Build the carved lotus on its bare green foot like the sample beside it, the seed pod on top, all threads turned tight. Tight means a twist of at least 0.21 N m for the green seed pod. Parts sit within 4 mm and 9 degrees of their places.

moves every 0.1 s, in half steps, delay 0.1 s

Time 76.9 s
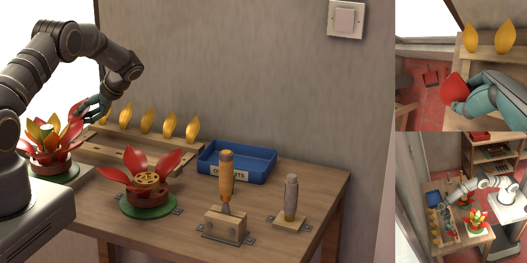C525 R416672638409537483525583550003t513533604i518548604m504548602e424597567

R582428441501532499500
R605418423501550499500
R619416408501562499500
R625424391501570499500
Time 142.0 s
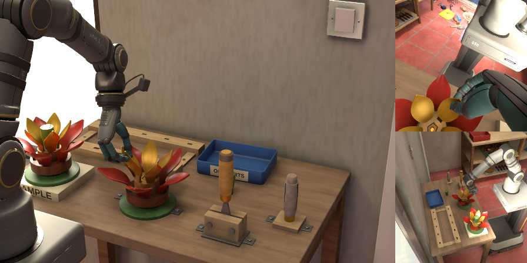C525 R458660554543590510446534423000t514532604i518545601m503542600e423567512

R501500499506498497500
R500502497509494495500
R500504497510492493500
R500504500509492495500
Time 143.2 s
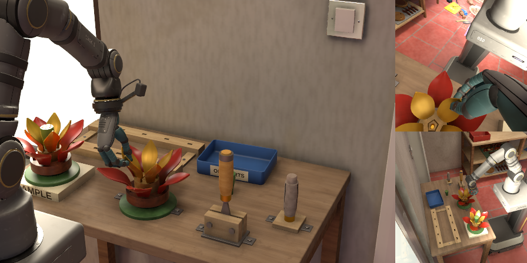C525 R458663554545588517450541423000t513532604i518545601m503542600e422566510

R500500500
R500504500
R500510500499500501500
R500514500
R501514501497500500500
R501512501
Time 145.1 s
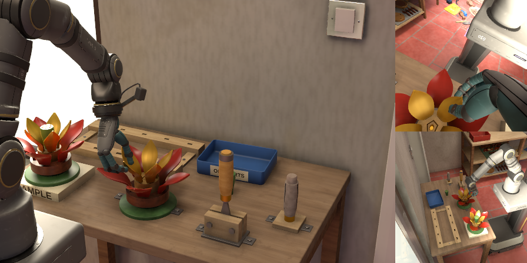C525 R458665554545588516450540423016t513524604i518554603m503551602e423567512

Rm501517502
Ri500507500m501511501
Rt500497500
Ri500498500m500502501
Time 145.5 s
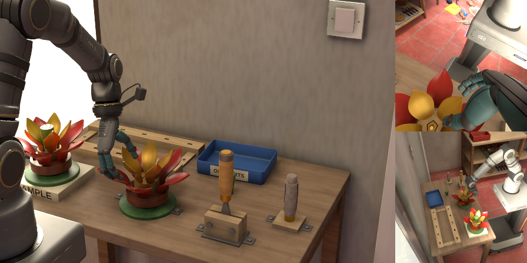C525 R458665554545588516450540423051t512508604i518573605m504570605e423567512

Ri500499500
Rm500501500
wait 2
R501498499
R499488496
R492476491
R489460488
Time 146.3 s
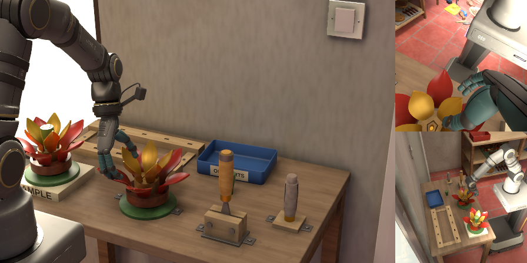C525 R457665554545588516450540423052t513507604i518571605m504572605e423567512

R488448487
R495440491500502503500
R504438496498508504500
R522448507498524507500
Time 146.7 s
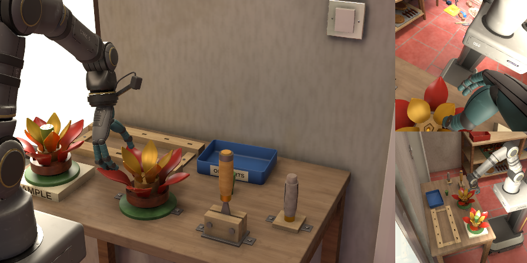C525 R456657553545588516450540423052t513507604i518571605m504572605e421564507

R539462516497544508500
R557476527497564514500
R571486533496580517500
R579492536501588518500
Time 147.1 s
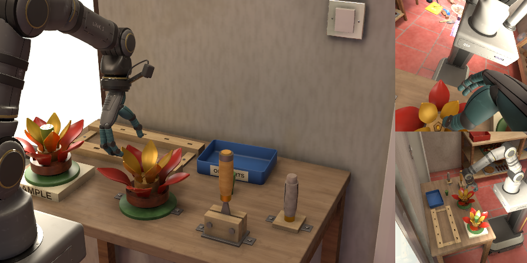C525 R461651555542590505432535436052t513507604i518572605m504572605e423565508

R585498536503590519500
R588500536506592519500
R590504537508592517500
R592506538511592517500
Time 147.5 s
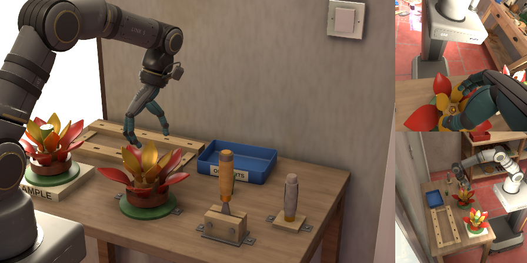C525 R474650560531594487407527477052t513507604i518572605m504572605e434574516

R593508537512590516500
R592510535514590515500
R592512535516592512500
R591516534518592511500
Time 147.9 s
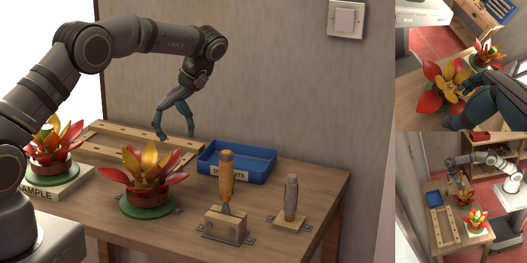C525 R487652565515597482405519525052t513507604i518572605m504572605e447586519

R591518534520592507500
R589524532520592507500
R586528532521594502500
R582536531520592501500
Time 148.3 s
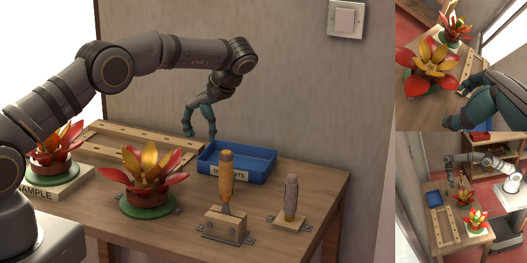C525 R500655570502599487428511569052t513507604i518572605m504572605e456595517

R578544529520592498500e505494487
R567560526519580497500
R553574519514560495500
R533576513509538495500
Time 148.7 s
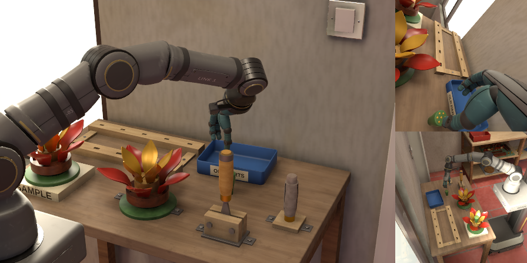C525 R512662575498600497466502594052t513507604i518572605m504572605e459596515

R518572505
R508552503
R503532500
R500514500500502500500
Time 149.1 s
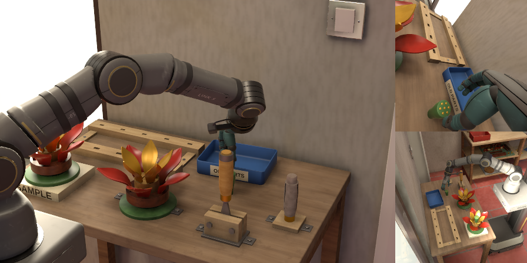C525 R515673576500600500478500598052t513507604i518572605m504572605e460599515

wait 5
R499498501
hold
hold
hold
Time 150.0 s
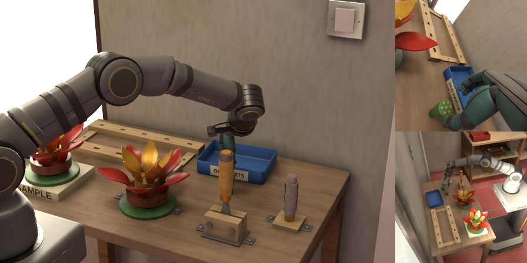C525 R515674576500600500479500598052t513507604i518572605m504572605e460599515

R500502500
R501512499
R501526499
R501540499501500499500
R500548497
